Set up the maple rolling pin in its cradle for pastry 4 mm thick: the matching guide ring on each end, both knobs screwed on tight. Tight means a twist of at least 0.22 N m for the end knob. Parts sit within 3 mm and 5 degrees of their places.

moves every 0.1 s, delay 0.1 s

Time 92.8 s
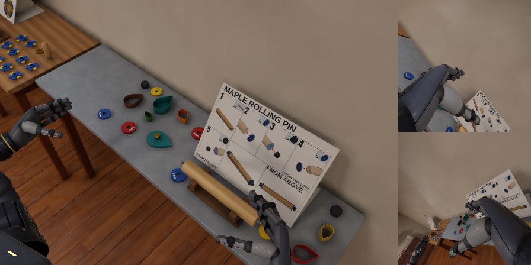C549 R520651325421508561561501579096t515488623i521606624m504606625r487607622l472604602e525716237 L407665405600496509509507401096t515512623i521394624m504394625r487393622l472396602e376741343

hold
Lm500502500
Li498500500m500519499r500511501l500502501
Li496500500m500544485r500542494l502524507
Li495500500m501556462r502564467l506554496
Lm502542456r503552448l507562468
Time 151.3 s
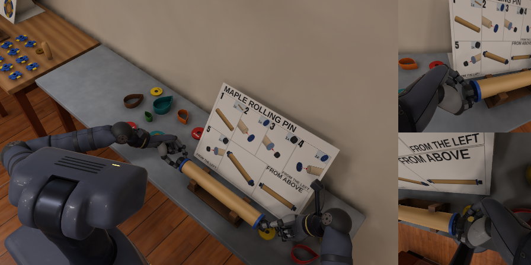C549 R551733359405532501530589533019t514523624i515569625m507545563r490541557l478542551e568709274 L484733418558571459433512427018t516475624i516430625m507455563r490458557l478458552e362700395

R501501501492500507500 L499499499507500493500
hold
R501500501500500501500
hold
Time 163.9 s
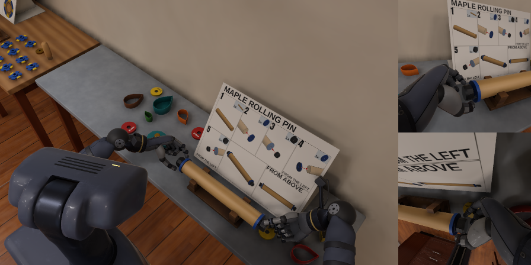C549 R551733359402522498521595523029t515516624i515577625m507543574r490540566l479539560e569707277 L484732417560570461433517427029t515483624i516423625m506457574r490460566l479461560e375728377

hold
hold
R500499500504500496500 L500500500497500503500
R500498499509500492500 L501499501493500507500
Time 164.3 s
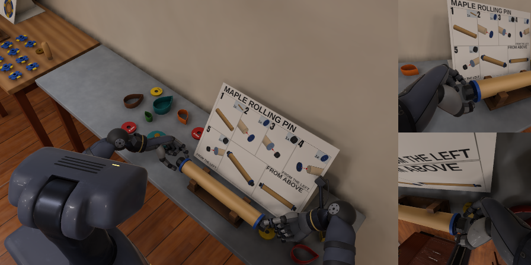C549 R551733359403524499523594525029t515516624i515577625m507543574r490540566l479539560e569707276 L484732417559570460433515427029t515483624i516423625m506457574r490460566l479461560e376728377

R499497498517500485500 L502499502487500512500
R499497498524500478500 L503500503482500517500
R498496497527500475500 L503500503479500519500
R498496497529500474500 L503500503478499520500e525487536
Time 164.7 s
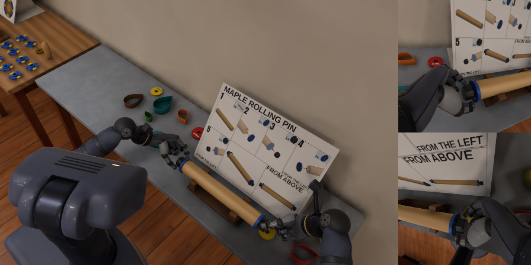C549 R551733359414550510547571552029t515516624i515577625m507543574r490540566l479539560e569708262 L485732418543569442433481428029t515483624i516423625m506457574r490460566l479461560e381723391

R498497497530500474500e492499452 L503501503478500521500
R497498496530501474500 L503502503478500521500
R497498496529501474500 L502502504478500521500
R496499496529500474500 L502503503478500520500
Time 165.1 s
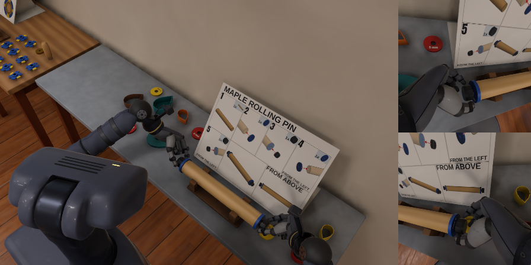C549 R551733359439570538566519572029t515516624i515577625m507543574r490540566l479539560e564708242 L485733418523556421446439441029t515483624i516423625m506457574r490460566l479461560e394718404

R496500496529500474500 L502503502479500520500e530488520
R496501496527501476500 L503503501480501519500e523481521
R497501497520501482500 L502502502485500514500e514480518
R499502498513500489500 L500501502491500508500e507486512
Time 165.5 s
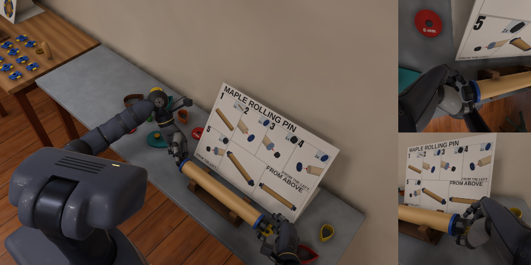C549 R551732358463568564564469570029t515516624i515577625m507543574r490540566l479539560e553713230 L486733418511536407466414463029t515483624i516423625m506457574r490460566l479461560e404711412

R500502499507500495500 L499501501496500504500
hold
hold
hold
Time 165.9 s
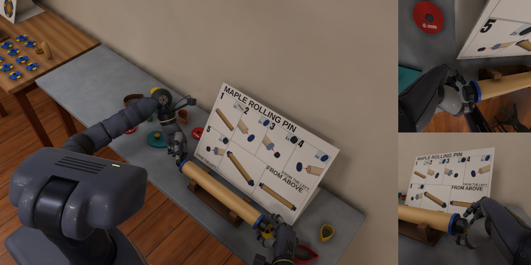C549 R551733358466565568562461568029t515516624i515577625m507543574r490540566l479539560e550715228 L485733419510533406469411466029t515483624i516423625m506457574r490460566l479461560e405709414

hold
R500500501499500501500t501504500i500496500 L500500499501500499500t500496500i500504500
Rt500512500i500488500 Lt500488500i500512500
R500500500498500501500t500512500i500488500 L500500499501500499500t500488500
R500500500498500502500t500502499i500498499 L500499500502500498500t500497499i500503499
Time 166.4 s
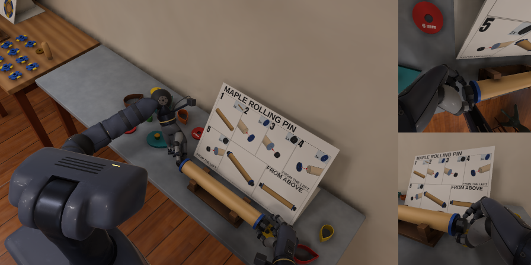C549 R550733358465566567563463569021t515521625i515570626m507543574r490540566l479539560e551714229 L485733418510534406468412465020t515478625i515430626m506457574r490460566l479461560e404709413

R501499501495500505500t501510497i502492497m500500498r500500498l500501498 L500499500505500496500t501489497i501509497m500500498r500500498l500500498
R502499502491500508500t502521494i503481494m500500497r500500497l500500497 L500499499509500492500t502479493i503520493m500500497r500500497
R503499503484500514500t503527492i503476492m500500497 L499497499515500486500t502473492i503525492m500500497l501500497
R504499503478501520500t503527492m500500497r500500497l501500497 L498497498521500480500m500500497r500500497
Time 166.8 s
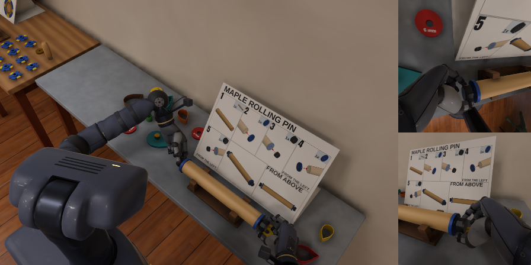C549 R551733358456569557566482573019t514522624i516567624m507543572r490540564l479539557e557710233 L485733418515545412458422453018t516476624i515431625m506457571r490460563l479461557e398710411

R504499504474500524500t504530491i503477492m500500497r500500497 L497497498525500477500t502473492i504526491m500500497r500500497l501499498
R504500504472500525500m500500497l501501498 L496497497527500476500m500500497l500500498
R504501504472500525500m500500497r500500497l500500498 L496498497527500475500m500500497r500500497l500500498
R504501503472500526500m500500497l500500498 L497498497526500475500
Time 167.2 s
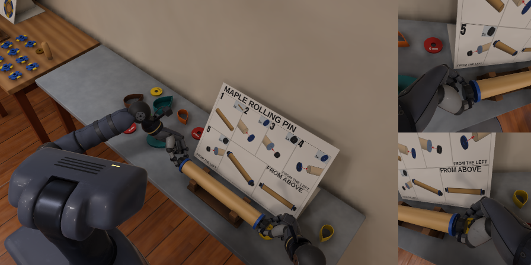C549 R551733359431566530564535569019t514522624i515567624m507543568r491540561l479540554e567706247 L485733418535567434437465431018t516476624i517431625m507457568r490460560l479460555e379710402

R503501503472499526500 L497498496526500475500m500500497r500499497l500499498
R503502504472499525500m500500497r500501497l500501498 L497499496527500475500
R503502503473500524500 L497499495526501475500m500500497r500499498l500499498
R502502503475500523500 L496500496523501477500
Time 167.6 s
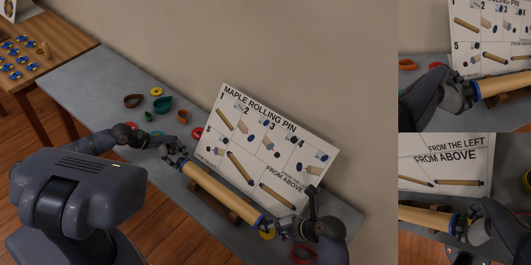C549 R551733359410543507541579545019t514522624i515568624m507544565r491541558l479540552e570706265 L484733417560570462433518428017t516476624i517430625m507456565r490459558l478459553e366714387

R502501502481500517500i504476492m500501498r499501499l500501499 L497500497518500483500
R502500502488500511500 L498500498511499489500i502527491m500499499r500499499l500499499
R501500501494500505500 L499500499505500494500
Rt506528491r500501499
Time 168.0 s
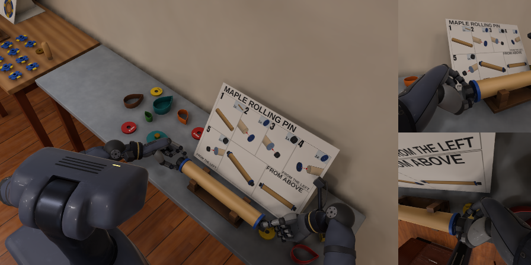C549 R551734359404526500525593527019t514523624i516569625m507544563r490541557l478541551e570706274 L484733417573564475439543434018t516476624i515430625m507456563r490458557l478458551e363716379

R501499502 L499500500r499499499
hold
Rt504522494i502481494r500501500 Lt501480495i504521494
R501499502501500500500t501508499i500493499r499500500 Lt500493499i501508499r501500500
R501499502502500499500t500499500i500501500r500499500 L500499501497500501500t500501500i500499500
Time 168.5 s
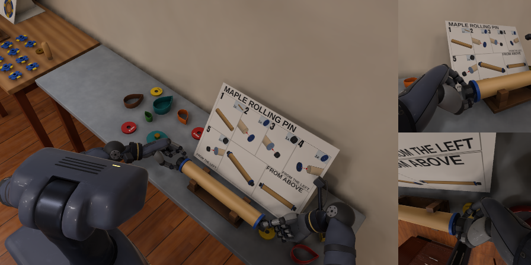C549 R551733359404526499525593527019t515523624i516569625m507545563r490542556l478541551e570706274 L484733417573564475439544434018t516476624i515429625m507456563r490457556l478458551e362716379

R500498502505500496500t500498500i500502500r500499500 L501499501494500505500t500502500i499498500
R500498501509500492500t501497500i501503500 L501499501490500509500t500503500i500497500
R500498499516500485500t501496500i501503500 L502499502482500516500t501504500i500496500
R499497498523501479500t501495500i500506500m500499505r500499504l500500503 L504500504475500523500t500506500i500495500m500501505r499502504l500502504
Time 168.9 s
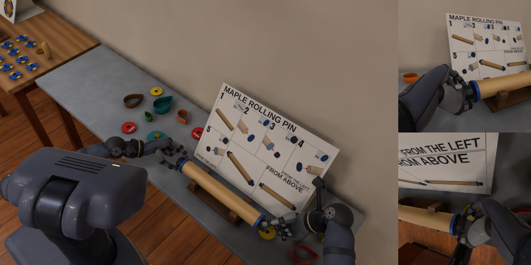C549 R551733359408539503537584540025t515519625i517573625m507545563r490541556l478541551e570706269 L484732417564568465434524429024t516479624i514426626m507456563r491457556l478458551e365715384

R498497497527500477500t500497500i499504500m500499506r500499503l500499503 L504500505472500527500m500500506r499501504l500501503
R498497497528500476500m500500506r500499507l501498506 L504500505470500528500t499502500i500499500m500500506r499501507l501502506
R497498496528501475500i499500500m499500506l500498504 L503501505470500528500i501500500m500500506r500501505l500500503
R497498496528501475500m499500505l500500503 L503502505470500528500m500501505r500501505l500500503
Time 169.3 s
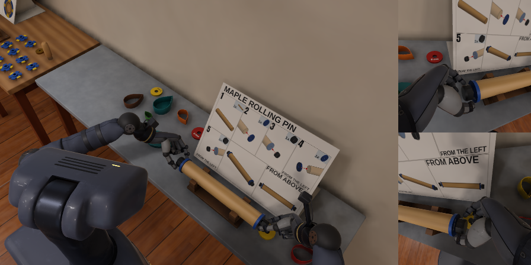C549 R551733359427564525561543566029t515516625i516577625m507544570r490540563l479539557e567707250 L485733418536566434437465431029t515483624i514423626m507456570r490459563l478460557e379709403

R497498496528500475500m500500504r500500502l500500502 L503502504470500528500m500500504r500500502l500500502
R497499496528500475500m500500502r500500502 L503503503470500528500r500500502
R496500496527500476500 L503504502471500527500
R496500497525500478500l500500501 L503504501474501525500
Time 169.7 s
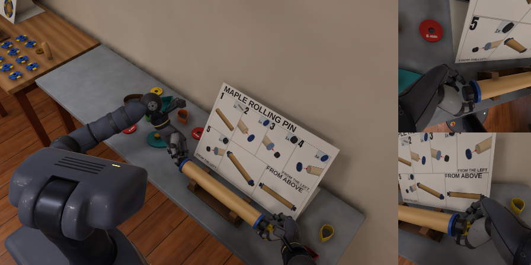C549 R551732358453570553567489574029t515516625i515577625m506543574r490540565l478539558e560708234 L485733418514540409462417458029t515483624i515423626m507456574r490460566l478460558e400708413

R497501497519501483500 L502503501480501519500l501501501e532490512
R499502498512501489500 L501502501487501512500e517487510
R499502500506500495500 L499501501494500506500
R500501500
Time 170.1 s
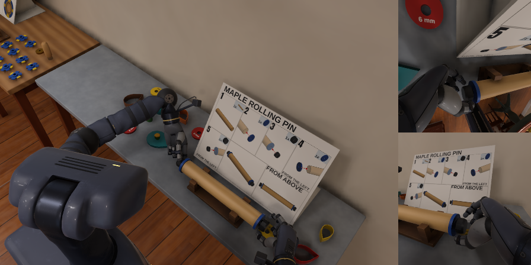C549 R550732358466566567562462569029t515516625i515577625m506543574r490540566l478539559e551714229 L486734418507521402480404478029t515483624i515423626m507456574r490460566l479461559e409705417

hold
hold
R500501500500501501500t500505500i500496500 L500500499501500499500t500496500i500505500
R500501501t500512500i500488500 L499500500502500498500t500488500i500512500
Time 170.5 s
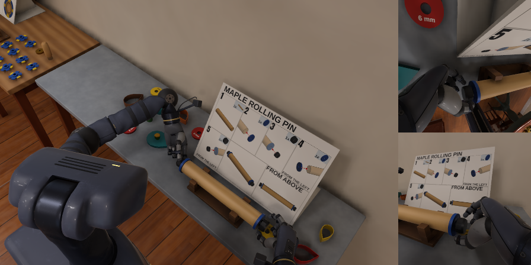C549 R551733358466565567563462568028t515517625i515576625m506543574r490540566l478539559e551714229 L486734418507521403480405478028t515483624i515424626m507456574r490460566l479461559e409705417

R500500501499500501500t500512500 L499499500t500491500i500510500
R500499500498500502500t500506499i500495499l501500500 L500499500502500498500t500493499i500506499r500500499
R501499501495500505500t502515496i502489496m500500497r500501498l501500498 L500499500505501496500t501484495i502515495m500500497r500500497l500500498
R502499502491500508500t503525492i503478492r500500497 L499499499509500492500t502474491i504525491
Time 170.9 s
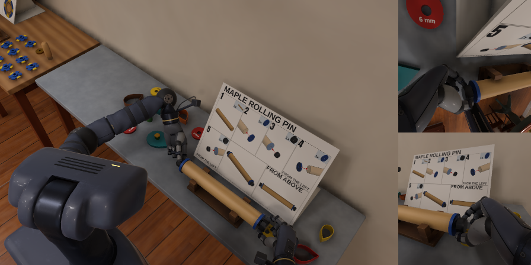C549 R550733358463566565564468569020t514522625i515569625m506543573r490540565l479539559e553713229 L486733418507525404476407474019t515477625i515430625m507456573r490460565l479461559e407705417

R503499503484500514500t503528491i503477492m500500497l501500497 L499498499515500486500t502474491i504525491m500500497r500500497l501500497
R504499503478500520500t504530490i503476492m500500497r500500497 L498496499521500480500t502471491i504527490m500500497r500500497l501499497
R505500504474500524500m500500497r500500497l500500498 L498496499525500477500t502472491m500500497
R505500504472500525500m500500497l500500498 L497496498527500476500m500500497r500500497l500500498
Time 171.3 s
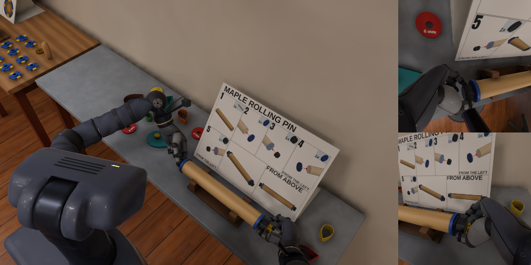C549 R551733359444570545568507573019t514522624i515567624m506544569r490540562l479539556e563706239 L485733418517549415453428449018t516476624i516431625m507456569r490460561l479460555e393704413

R504500504471500526500m500500497r500500497l500500498 L497497498527500475500m500500497r500500497l500500498
R504501504472500526500 L497497498527500474500
R504501504472499526500m500500497r500501497l500501498 L496498497527500474500m500500497r500499497l500499498
R504502504472499525500 L496498497526500475500
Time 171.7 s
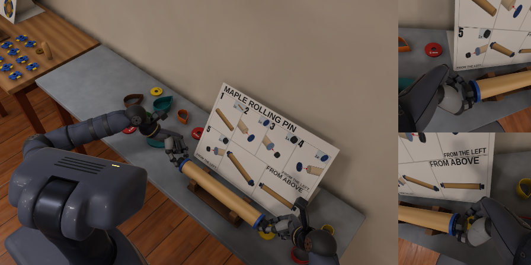C549 R551733359419556517554560559018t514523624i515568625m506544566r490540559l479540553e569706256 L485733417540569439434475429018t516476624i515431625m507456566r490460558l479460553e373701405

R503502503473499524500 L496499497525500476500i504527491m500500497l500499498
R503502503475500523500m500501498r499501499l500501498 L496499497524500477500
R502502502481500518500 L496499497519500482500t501473491m500499498r500499499l500499499
R502501502487500511500 L498499498512500489500
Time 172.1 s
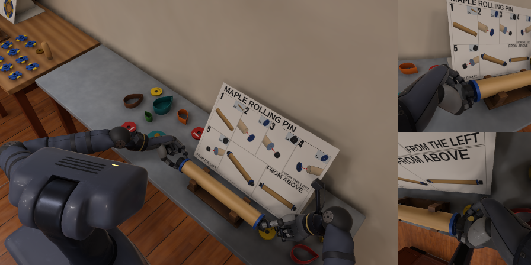C549 R551733359405530501529590532019t514523624i515568625m506544563r490541557l478541551e570706272 L484732417562570463433521428017t516475624i516430625m507456563r490459557l478459551e361699395

R502500501494500505500i504475491r500501499 L499500499505500494500t501474492i504529490r499498499
R502499501 L499500500
R501499501500500500500 L499500500500500500500
hold
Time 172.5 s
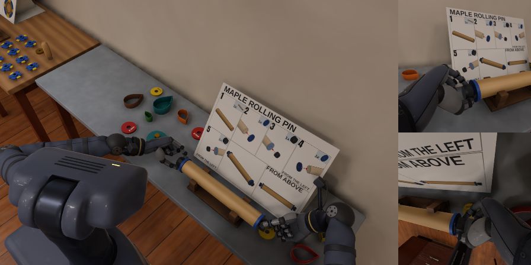C549 R551734359403526499525593527019t514523624i515569625m506545563r490542556l478541551e570705274 L484733417565568467435528429018t517475624i519430626m507455562r490457556l478458551e360699394

L500499499
hold
Rt504522494i504480494r500501500 Lt500480494i500523493
Rt501508499i501493499 Lt500493498i499508498
R502499501502500499500t500499500i500501500r500499500 L500499500498500501500t500501500i500499500
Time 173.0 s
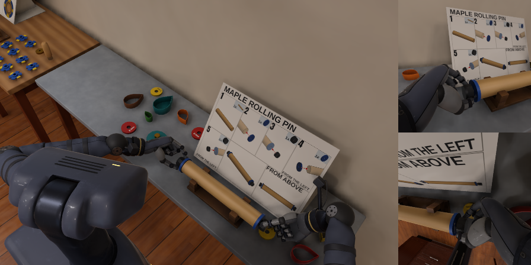C549 R551734359403526499525593527019t514523624i515569625m506545563r490543556l478541551e570705274 L484732417565568467435528429019t516476624i518429626m507455562r490457556l478458551e360700394

R501498501505500496500t500498500i499502500r500499500 L500499500495500504500t500502500i501498500
R500498500509501492500t500497500i500503500 L501499501491500508500t500503500i501497500
R500498499516501485500t500496500i500503500 L503500502484501515500t501503500i502496500
R499497498523500479500t501494500i501506500m500499505r500500503l500500503 L503501504478500521500t500507500i499495500m500501505r500500503l500500503
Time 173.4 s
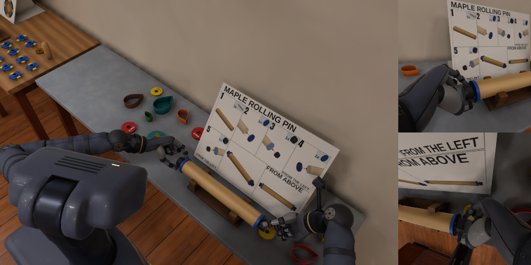C549 R551733359408538504537584540025t513519624i514573625m506545563r490542556l478541551e571705268 L485733417557570457433509427024t516479624i519426626m507455562r490457556l478458551e364699398

R498496497526500476500t501497500i500504500m500498507r500499504l500499503 L503500505475500524500t499505500i497497500m500502507r500501504l500501503
R497497497527500475500m500499509r500499508l501498506 L503501504473500525500i497499500m500502508r500502507l501502506
R497497497528500475500m500500506l500499504 L503501504473500525500t499500500i498501500m500500506r500501504l501501503
R497498496529500475500m500501504l500500503 L503502504473500525500m500500505r500499504l500500503
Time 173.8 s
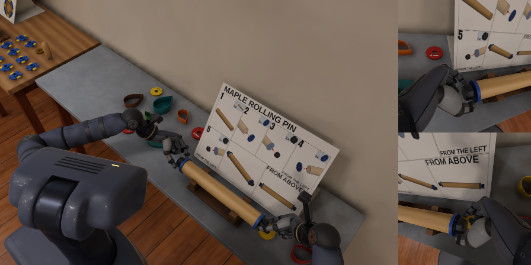C549 R551733359427564525561544566029t514516624i514577625m506543572r490540563l479539556e568706250 L485733418532564430439457433029t516484624i516423626m507457571r490459562l478460556e379702408

R497499496528501475500i501500500r500500502l500500502 L503503503473500525500i499500500r500500502l500500502
R497499496528501475500 L503503502474501525500r500500502
R497499496528500476500t501501500m500500501r500500501l500500502 L502503502474501525500
R496501496525500477500l500500501 L502504501476501523500r500501501l501500501
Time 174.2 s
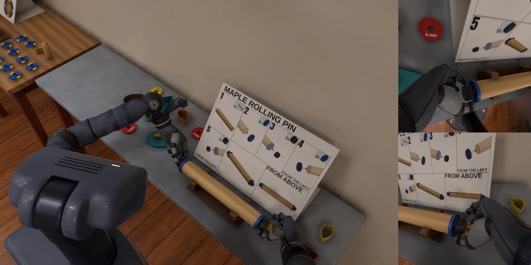C549 R551732358453570554567488573029t514516624i515576625m506544574r490540565l478539558e560707234 L485733418512538408463416460028t515483624i515423626m507457574r490459564l478460558e399704415

R497502497519500483500 L501504500482501517500r500501501
R498502498512501490500l501499501 L500502500489500511500
R500501500506501495500 L500501501495500506500r500500501l500501501
hold
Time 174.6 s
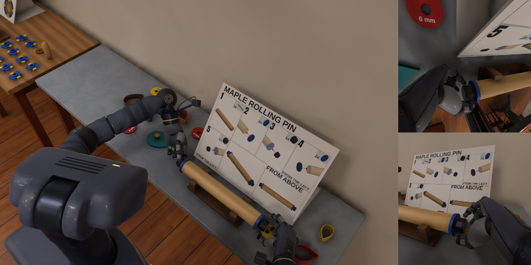C549 R550732358466566568563462568028t515517624i515576625m506544574r490541566l479539560e551714229 L486733418507521403480405478028t515483624i515423626m507457574r490460566l479460559e409705417

L500500500
hold
Rt500504500i500496500 Lt500496500i500505500
Rt500512500i500489500 L500500500501500499500t500488500i500513500
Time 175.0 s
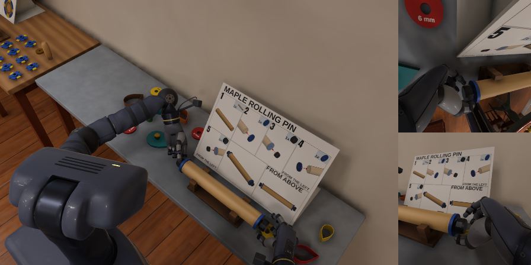C549 R551732358466565568563462568027t515518624i515576625m506544574r490541566l479539560e551714229 L486733418506522403480405477027t515483624i515424626m507457574r490460566l478461560e409705417

R500500500499500501500i500489500
R500500500499500502500t500505499i500496499m500500499l500500499 L499500500501500498500t500493499i501508498r500500499l500500499
R501500501498500502500t501514496i501489496m500500497r500500497l500500498 L499500500502500498500t501484496i502516495m500500498r500500497l501499498
R501500501495500504500t502524492i503479492l501500497 L500499499504500496500t502474491i504526490m500500497l501500497
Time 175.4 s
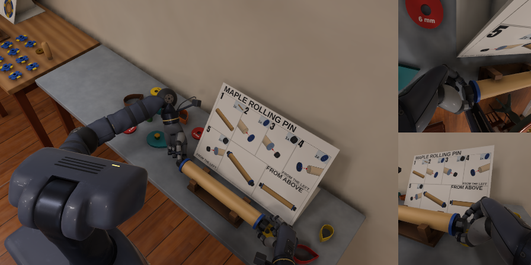C549 R550733358465566567564465569020t515522624i515569625m506544573r490541565l479539559e552713229 L485733418507524403478406476019t516478625i515431626m507457574r490460565l478461559e408705417

R501499501491500508500t503527492i503477493m500500497r500500497 L500498499508500493500t502472491i504527490m500500497r500500497l501499497
R503499502484500515500t503529491i503476492m500500497r500500497l501501497 L499497499515500486500t502471491i505529490m500500497r500500497
R504499503477500522500m500500497r500500497 L498497499521500481500m500500497l501500498
R505500504472500525500m500500497l500500498 L498496498524500478500m500500497r500500497l500500498
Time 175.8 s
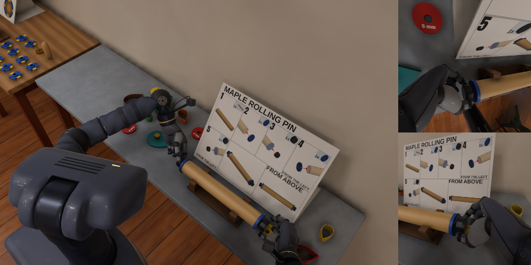C549 R551733358450570551568495573019t514522624i515568624m507544569r490540561l479540555e562706235 L485733418513542410461419457017t517476624i519431626m507457569r490460562l479460556e397704415

R504501504471499526500m500500497r500500497l500500498 L498496498525500476500m500500497l500500498
R504501504471499527500 L498496497525500476500
R504502504470500527500m500500497r500501497l500501498 L498497497525500476500m500500497r500499497l500499498
R503502504470500527500 L497497496525500475500
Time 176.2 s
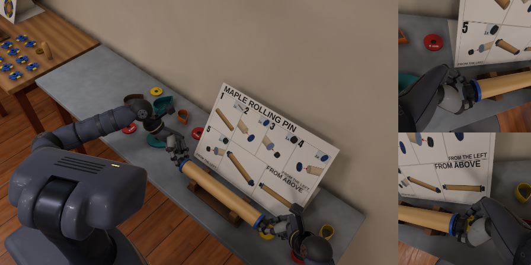C549 R551733359423560522558551563019t514522624i515567624m507544566r491541558l479540553e569704252 L485733418532565431439458432017t517476625i520431626m507457566r490460559l479460554e378702408

R503502504471499526500 L497498496525501475500
R503503503472499526500m500501498r499501499l500501499 L497498496524501477500t501471490i499529489m500499498r500499498l500499498e467486481
R502503503474500524500 L497498496522501478500
R501502502480500518500 L498499497517501483500
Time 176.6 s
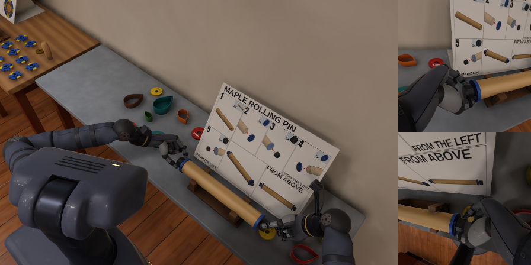C549 R551734359405532502530589534019t514522624i515568624m507544563r490542557l478541552e571705271 L485732417555571456432507427017t517475624i514430626m507456564r490458556l478459551e364697399

R501500501487499511500t505529491r500501499l500501499 L497500499511500489500t502473491i505529490m500499499r500498499
R501500501494500506500 L498500500505499495500
hold
R501499501500500500500
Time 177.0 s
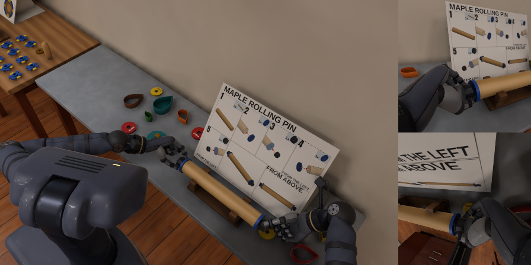C549 R551734359402521499520595523019t514523624i515569625m507545563r490543556l478542551e571705276 L484732417562570464434522428018t516475624i514430626m507455563r490457555l478458551e361697396

hold
Rt503521494i503481494 Lt501480494i504523493
R501499501501500499500t501507499i501493499 Lt500493499i501508499
R500499501502500498500t500499500i500501500 L499500501498500501500t500501500i500499500
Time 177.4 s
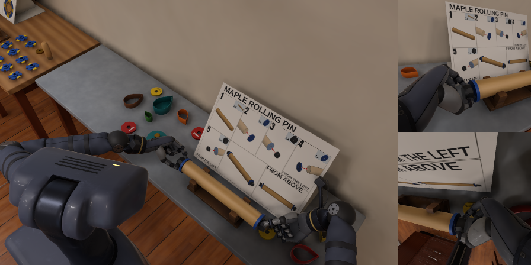C549 R551734359402522498521595523019t514523624i515569625m507545563r490543556l478542551e571704276 L484732417562569464434522428018t516475624i514429626m507455563r490457555l478458551e361697396

R500498501505501496500t500498500i500502500 L500500502495500504500t500502500i500498500
R500498500510501492500t500497500i500503500 L500501503491499508500t500503500i500497500
R500498499517500485500t501496500i500503500 L502501504484499514500t500504500i500497500
R499497498523500478500t501495500i500506500m500499505r500500503l500498504 L503501504478500520500t500507500i501495500m500501505r500502504l500501504
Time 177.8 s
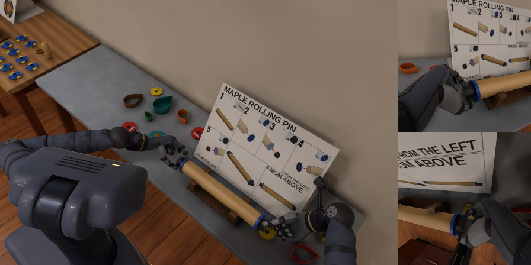C549 R551733359406534503533587537024t514520624i514573625m507545563r490543556l478542551e571705270 L484733417554571454432503426023t516478624i514425626m507455563r490457555l478458551e364697400

R498496497527500475500i501504500m500498507r500499504l500499503e499497456 L504500504476500523500t500505500i501497499m500501506r500501503l500501503
R498497497529500474500t501498500m500498508r500498507l501498506e496497453 L503501504475500524500m500500506r500502507l501502506
R498497496529501474500m500500506r500499504l500500503 L503501503474500524500t499501500m499500506r500501503l500500503
R497498496529501474500m500501504r500501504l500500503 L503502503474500524500m499500505l500500503
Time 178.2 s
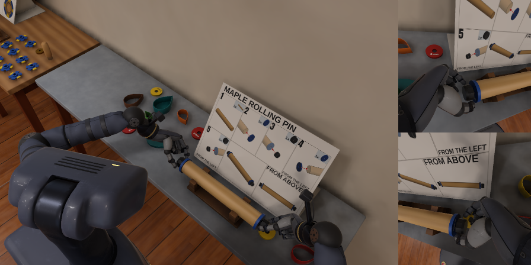C549 R551733359426563523560547565029t515516624i515577625m507543571r490541562l478540556e569704251 L485733418530562428440454435029t516483624i515423625m507456570r490459562l478460556e380701409

R496498496530500474500t500501500r500500502l500500502 L503503503474500524500i500501500m500501504r500500502l500500502
R496499496529500474500m500500502r500500502 L503503502474500524500r499500503
R497500496528501475500 L502504501476501524500m500500501
R496500496527500477500r500499501l501500501 L501504501478501522500m500500501r500500502l501500501
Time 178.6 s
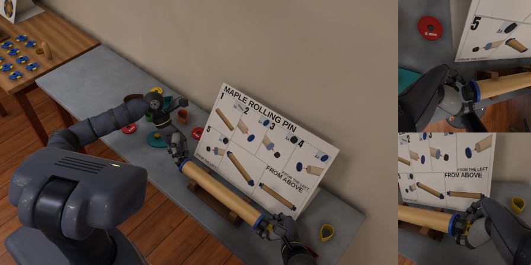C549 R551732358453570553567490573028t515517624i515577625m507543574r490541565l478540558e562705234 L486733418512538408464415461029t515484624i515423625m506457574r490459564l478460558e399704415

R497501497520500482500r500499501 L501503501483501516500r500500502
R498502498513501489500l500499501 L500502501489501510500
R500502499506501495500r500500501l500499501 L500501500495500505500r500501501l500501501
hold
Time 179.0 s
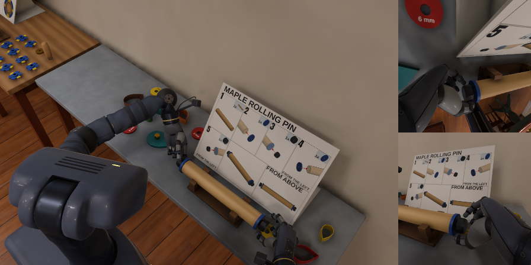C549 R550732358466565568563462568028t515517624i515577625m507543574r490540566l478539559e553712228 L486733418506521403479405478029t515484624i515423625m506457574r490459566l479460559e409704417

hold
R500501500500500500500
hold
Rt500504500i500497500 Lt500496500i500504500
R500500501t500512500i500489500 Lt500488500i500512500
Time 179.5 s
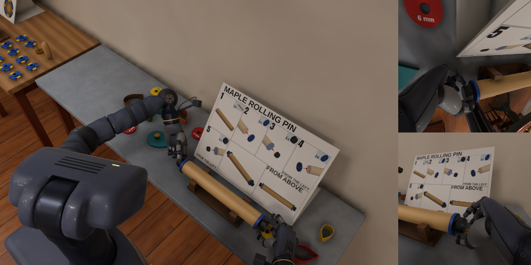C549 R550733358466565568562462568028t515517624i515577625m507543574r490540566l479539560e553712228 L486733418507522403479405477029t515484624i515423625m506457574r490460566l478461560e409704417

R500499501499500501500 L500500500501500499500t500488500
R500499501499500502500t500501500i500499500 Lt500496499i500503499
R501500501498500502500t501510497i501493498m500500498r500500498l500501498 L499500500502500499500t501488497i502512497m500500498r500499498l501499498
R501500501495500504500t503521494i503483495m500500497r500500497l501500497 L499500500504500496500t502477493i504522493m500500497r500500497
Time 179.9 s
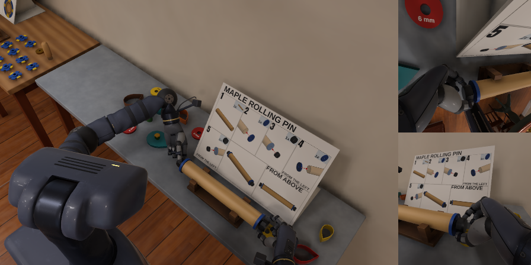C549 R550733358465566567563464569021t514521625i515571625m507543574r490540566l479539560e554711229 L486733418507523403478405476020t515478625i515429625m506457574r490460566l478461560e408704417

R501499501491500508500t503528491i503477492m500500497l501500497 L499498500508500492500t502473491i504526491l501500497
R502498503484500515500m500500497r500500497l501501497 L499497500515500486500t502471491i504527491m500500497r500500497l501500497
R504499504477500521500t503529491i503475492m500500497r500500497l501500497 L499496499521500481500m500500497r500500497
R505499504473500525500m500500497l500500498 L498496499524500478500m500500497r500500497l500500498
